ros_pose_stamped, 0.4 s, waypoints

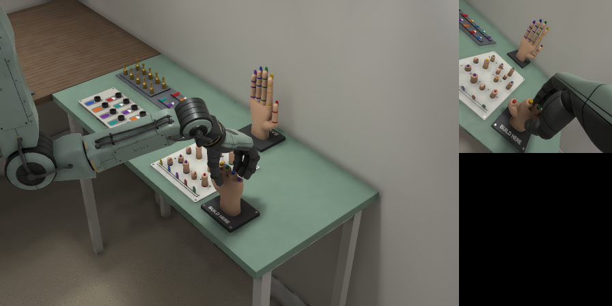R 549 1 116, 1 -3 -100, 92 39 0, 42, tips 20 25 148, 23 86 150, 5 86 149, -17 84 146. Base. Camera 74 -1067 1066, 32 73 -60, 91 -41 0
pose: {position: {x: 0.5485, y: 0.0013, z: 0.1162}, orientation: {x: 0.552, y: 0.833, z: -0.009, w: 0.012}}
gripper: {position: 0.0421}
thumb: {thumb_x: 0.0201, thumb_y: 0.0249, thumb_z: 0.1480}
index: {index_x: 0.0227, index_y: 0.0858, index_z: 0.1497}
middle: {middle_x: 0.0048, middle_y: 0.0863, middle_z: 0.1491}
ring: {ring_x: -0.0166, ring_y: 0.0835, ring_z: 0.1456}
base: {forward: 0.0000, left: 0.0000, turn_left: 0.000}

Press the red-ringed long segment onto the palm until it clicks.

pose: {position: {x: 0.5485, y: 0.0013, z: 0.1250}, orientation: {x: 0.551, y: 0.835, z: -0.005, w: 0.008}}
gripper: {position: 0.0465}
thumb: {thumb_x: 0.0196, thumb_y: 0.0239, thumb_z: 0.1483}
index: {index_x: 0.0267, index_y: 0.0888, index_z: 0.1497}
middle: {middle_x: 0.0048, middle_y: 0.0882, middle_z: 0.1494}
ring: {ring_x: -0.0166, ring_y: 0.0891, ring_z: 0.1455}
base: {forward: 0.0001, left: 0.0000, turn_left: 0.000}
